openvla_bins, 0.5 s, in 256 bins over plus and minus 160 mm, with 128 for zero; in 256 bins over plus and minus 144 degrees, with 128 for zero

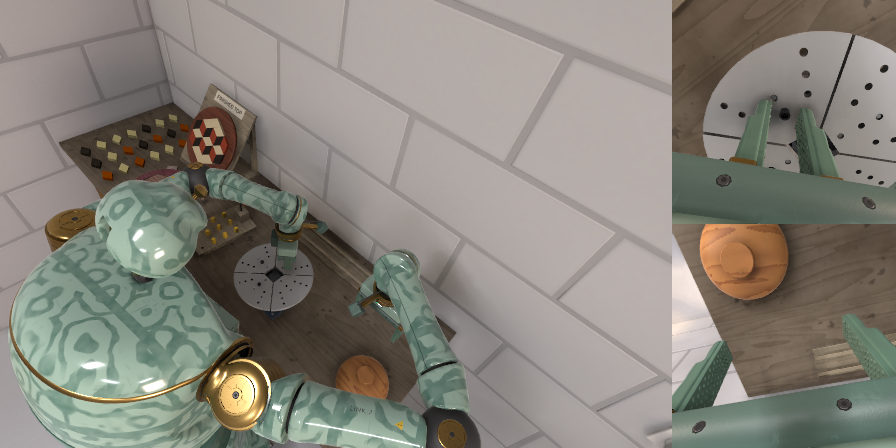R 96 226 884, -11 65 75, -72 -57 40, 99. L -132 102 1050, -11 65 75, -2 75 -66, 24. Base. Camera 992, 10 -65 -75

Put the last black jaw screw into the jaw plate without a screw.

128 128 128 128 128 128 230 125 116 119 128 127 127 55 128 128 128
